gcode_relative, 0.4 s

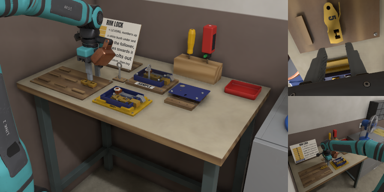R 551 45 59, 0 -1 -100, 99 -16 0, 33. Camera -406 -599 582, 80 36 -47, 41 -91 0

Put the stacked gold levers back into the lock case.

G91 G1 X1.2 Y4.6 Z-8.2
